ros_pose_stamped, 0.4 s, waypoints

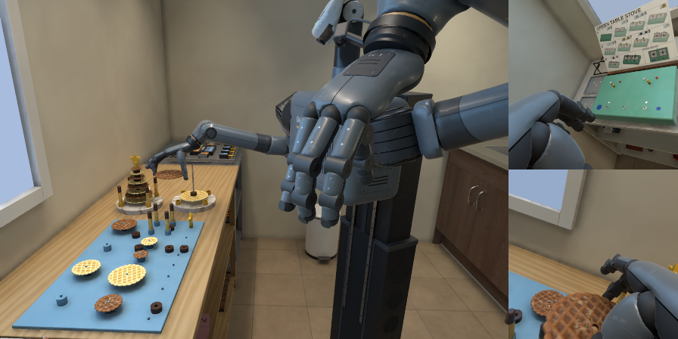R 403 -538 189, 30 26 -92, 87 -46 16, 96, tips 19 -16 121, 32 130 106, 6 105 126, -20 130 104. L 393 441 476, 0 0 -100, -94 -34 0, 96, tips 17 13 122, 29 -106 123, 6 -107 125, -18 -107 121. Base. Camera 599 706 596, -38 -87 -30, -92 40 1
right_pose: {position: {x: 0.4029, y: -0.5376, z: 0.1888}, orientation: {x: -0.830, y: -0.520, z: -0.202, w: 0.032}}
right_gripper: {position: 0.0960}
right_thumb: {thumb_x: 0.0193, thumb_y: -0.0160, thumb_z: 0.1208}
right_index: {index_x: 0.0318, index_y: 0.1297, index_z: 0.1065}
right_middle: {middle_x: 0.0056, middle_y: 0.1053, middle_z: 0.1258}
right_ring: {ring_x: -0.0205, ring_y: 0.1303, ring_z: 0.1039}
left_pose: {position: {x: 0.3931, y: 0.4411, z: 0.4758}, orientation: {x: -0.819, y: 0.574, z: 0.000, w: 0.001}}
left_gripper: {position: 0.0960}
left_thumb: {thumb_x: 0.0169, thumb_y: 0.0126, thumb_z: 0.1220}
left_index: {index_x: 0.0291, index_y: -0.1060, index_z: 0.1235}
left_middle: {middle_x: 0.0056, middle_y: -0.1069, middle_z: 0.1246}
left_ring: {ring_x: -0.0180, ring_y: -0.1070, ring_z: 0.1210}
base: {forward: 0.0000, left: 0.0000, turn_left: 0.000}

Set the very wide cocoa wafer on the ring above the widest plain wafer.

right_pose: {position: {x: 0.3381, y: -0.6092, z: 0.2127}, orientation: {x: -0.841, y: -0.502, z: -0.200, w: 0.031}}
right_thumb: {thumb_x: 0.0189, thumb_y: -0.0108, thumb_z: 0.1226}
right_index: {index_x: 0.0320, index_y: 0.1291, index_z: 0.1067}
right_middle: {middle_x: 0.0056, middle_y: 0.0984, middle_z: 0.1268}
right_ring: {ring_x: -0.0201, ring_y: 0.1296, ring_z: 0.1046}
left_pose: {position: {x: 0.3931, y: 0.4410, z: 0.4759}, orientation: {x: -0.819, y: 0.574, z: 0.000, w: 0.001}}
base: {forward: -0.0001, left: 0.0000, turn_left: 0.000}
